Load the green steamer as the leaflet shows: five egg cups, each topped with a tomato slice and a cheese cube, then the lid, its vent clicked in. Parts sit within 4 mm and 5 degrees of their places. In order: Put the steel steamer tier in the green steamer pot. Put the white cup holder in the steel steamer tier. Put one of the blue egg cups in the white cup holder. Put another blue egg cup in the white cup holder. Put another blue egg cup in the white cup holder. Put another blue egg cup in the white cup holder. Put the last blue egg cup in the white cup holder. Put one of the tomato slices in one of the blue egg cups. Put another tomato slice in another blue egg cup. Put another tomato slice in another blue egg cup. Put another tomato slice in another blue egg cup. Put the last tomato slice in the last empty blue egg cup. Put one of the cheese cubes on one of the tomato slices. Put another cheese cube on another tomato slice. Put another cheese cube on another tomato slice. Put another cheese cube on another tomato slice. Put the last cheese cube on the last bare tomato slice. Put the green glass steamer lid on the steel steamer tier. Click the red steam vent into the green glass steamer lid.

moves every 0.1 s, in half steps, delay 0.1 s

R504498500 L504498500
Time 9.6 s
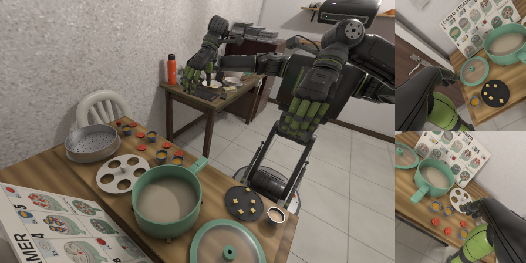C536 R507568415500600500440500420096t515488623i521606624m504606625r487607622l472604602e524566496 L568562353500600501560499580096t515512623i521394624m504394625r487393622l472396602e655537355

Rm500498500
Ri498500500m500481499r500489501l500498501
Ri496500500m500456485r500458494l502476507
Ri495500500m502445462r502437467l506446496
Rm502459456r503449447l507439468
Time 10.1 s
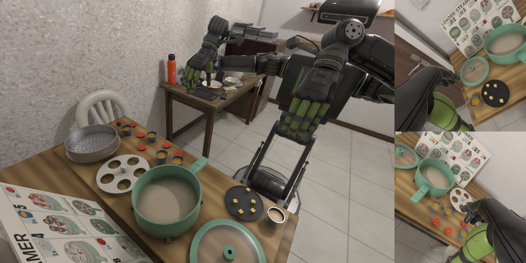C536 R507568415501600500440500420086t515488623i518605624m504572617r487577620l473589608e524566496 L568562353500600501560499580096t515512623i521394624m504394625r487393622l472396602e655537355

Ri498500500m502482469r502477457l505461455
Rl501489465
Rm500499494r500500496l500500486
Rm500500495r500500498l501500497
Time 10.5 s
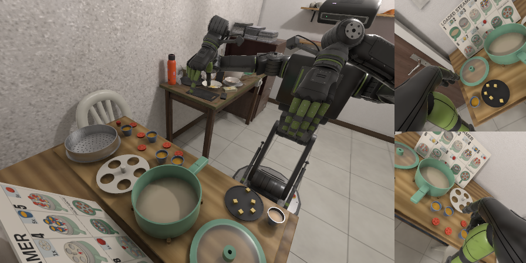C536 R507568415501600500440500420071t515488623i516605624m506543578r490539571l478538564e524566496 L568562353500600501560499580096t515512623i521394624m504394625r487393622l472396602e655537355

Rr500500498l501500498 Lm500502500
Rr500500498 Li498500500m500519499r500511501l500502501
Rr500500498 Li496500500m500544485r500542494l502524507
Rr500500498l500500498 Li495500500m502555462r502563467l506554496
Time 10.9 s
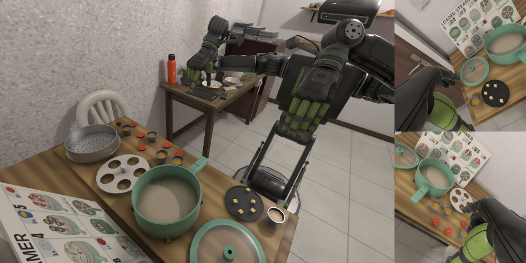C536 R507568415501600500440500420072t515488623i515605624m506543574r490539569l479538562e524566496 L568562353500600501560499580096t515512623i520394624m504406625r487400622l472398603e655537355

Lm502541456r503551448l507561468
Rl500501499 Li498500500m502518469l505539455
Rr500501499 Ll501511465
Lm500501494l500499484
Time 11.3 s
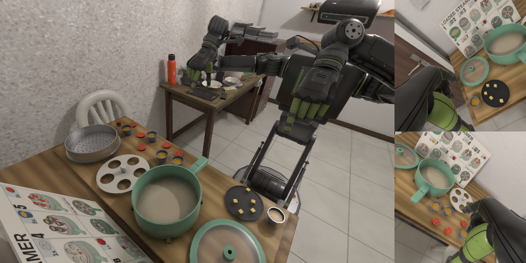C536 R507568415501600500440500420072t515488623i515605624m506543574r490539567l479539560e524566496 L568562353500600501560499580071t515512623i516395624m506457580r490461572l479463570e655537355

Lm500500495r500499495l500499494
L502498502
L502500504502502500500
L498504510504506502500
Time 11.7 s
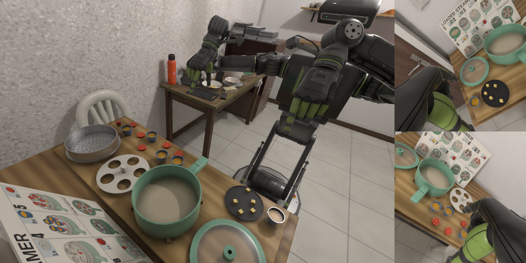C536 R507568415501600500440500420072t515488623i515605624m506543574r490540566l479539560e524566496 L568562353500600501560499580072t515512623i515395624m506457574r490460567l478461560e655537355

L495510514508508502500e502504498
L493514520512510503500e498500500
L491518528514514503500e502504498
L486522533518516505500e500508498
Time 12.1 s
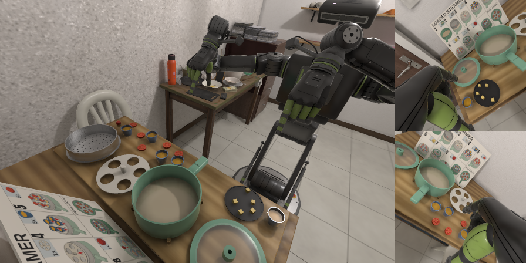C536 R507568415501600500440500420072t515488623i515605624m506543574r490540566l479539560e524566496 L566565357499600508566495575072t515512623i515395624m506457574r490460566l478461560e655538355

L484522539522518507500e504508496
L484522545526520507500e502510496
L485520551530520509500e502510496
L483518557533520512500e506514494
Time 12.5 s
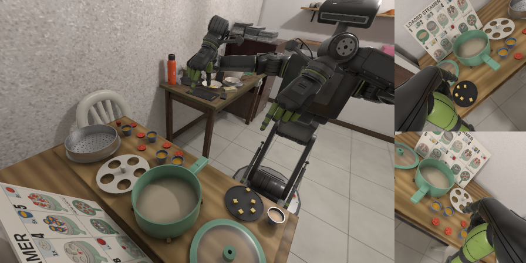C536 R507568415501600500440500420072t515488623i515605624m506543574r490540566l479539560e524566496 L562570367497597525576486563072t515512623i515394624m506457574r490460566l478461560e656539354

L483514561537520516500e502514494
L483508563541518518500e504512494
L483502563543514518500e506514494
L481492561547510520500e504516494
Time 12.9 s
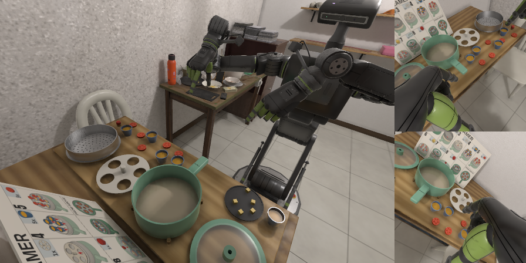C536 R507568415501600500440500420072t515488623i515605624m506543574r490540566l479539560e524566496 L558573382492585553586479546072t515512623i515394624m506457574r490460566l478461560e657542353

L479484555551506522500e504518494
L478476543553500525500e508520492
L476470531555494527500e508520492
L473462515557486527500e510520492
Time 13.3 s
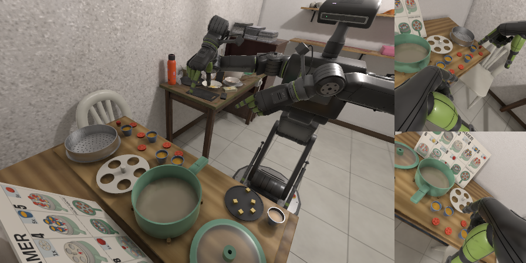C536 R507568415501600500440500420072t515488623i515605624m506543574r490540566l479539560e524566496 L552568394482556581591478535072t515512623i515394624m506457574r490460566l478461560e658545351

L470458497561476523500e510524492
L469456478565468519500e504522494
L468454458571462515500e504528494
L469452440580456512500e504532494
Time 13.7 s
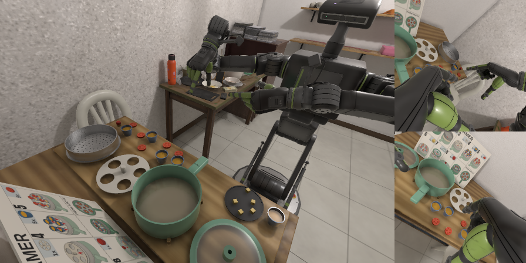C536 R507568415501600500440500420072t515488623i515605624m506543574r490540566l479539560e524566496 L543557392459510591587474542072t515512623i515394624m506457574r490460566l478461560e661549350

L472450423592454506500e502536496
L478452409610454501500
L489456397632456498500
L503464392648462499500
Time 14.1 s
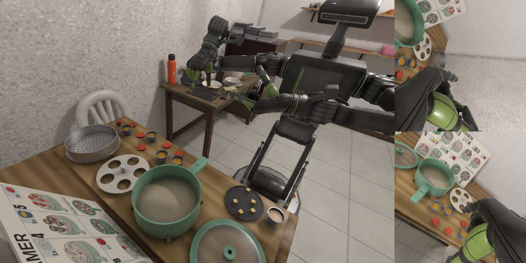C536 R507568415501600500440500420072t515488623i515605624m506543574r490540566l479539560e524566496 L535543369429444543570437533072t515512623i515394624m506457574r490460566l478461560e662560348

L515480395656470502500
L525500407654480503500
L530520421652484505500
L533538434646486507500
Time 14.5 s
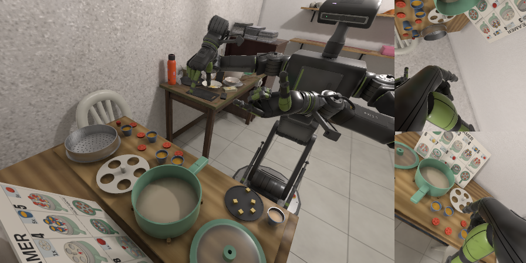C536 R507568415501600500440500420072t515488623i515605624m506543574r490540566l479539560e524566496 L539542347428441464569434471072t515512623i515394624m506457574r490460566l478461560e662568349

L534552450642486507500
L536564468638488503500
L537572488638488499500
L534578508635488491500e500526508
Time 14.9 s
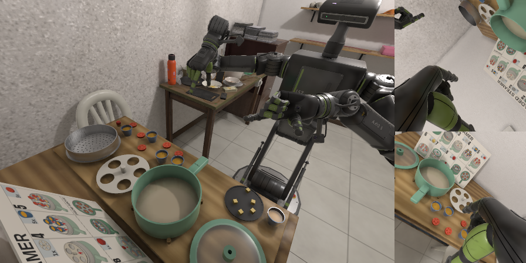C536 R507568415501600500440500420072t515488623i515605624m506543574r490540566l479539560e524566496 L546558335435508424575491435072t515512623i515394624m506457574r490460566l478461560e663579351

L525580529623492478500e492508506
L514578547600496467500e480492505
L503574558572502455500e468472504
L497564552547508448500e460450504
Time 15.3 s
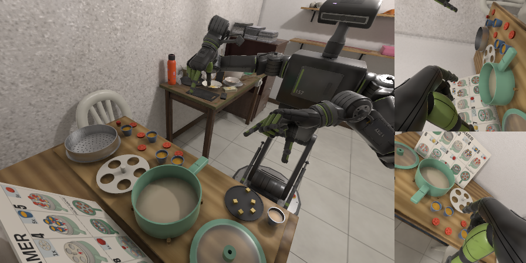C536 R508568415501600500440500420072t515488623i515605624m506543574r490540566l479539560e524566496 L551579344450575457582526449072t515512623i515394624m506457574r490460566l478461560e662582352

L500552536524510449500e460436504
L507540520510510454500e462434506
R504496500 L514526505502508460500e466434508
L518514493498506466500e470434509
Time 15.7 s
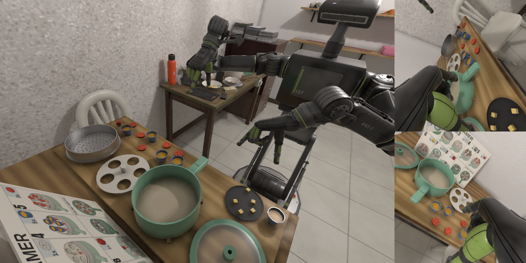C536 R507568415501600500440500420072t515488623i515605624m506543574r490540566l479539560e524566496 L552591352480594474584503446072t515512623i515394624m506457574r490460566l478461560e653570353

Re500506498 L521502485497504470500e471440513
L521494483497500474500e473446515
L521488481495498478500e475450515
L521486479497498480500e483458517
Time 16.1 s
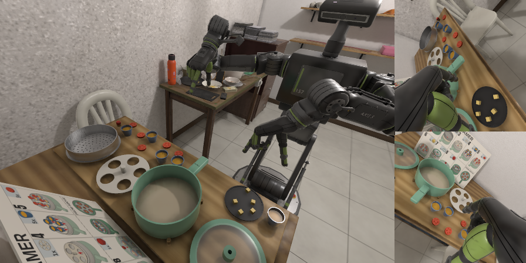C536 R507568415501600500440500420072t515488623i515605624m506543574r490540566l479539560e524565496 L557592349501596472582483445072t515512623i515394624m506457574r490460566l478461560e648557355

L521482481497498484500e485464515
L519474485497498488500e485466515
L517482487498498490500e489476513
L515484489498498494500e490478510
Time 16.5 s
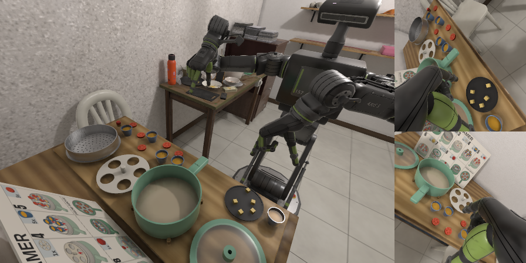C536 R507568415501600500440500420072t515488623i515605624m506543574r490540566l479539560e524566495 L561588344513594470580472447072t515512623i515394624m506457574r490460566l478461560e645548358

L510484490498498496500
L508490494
L506492498500498498500
hold
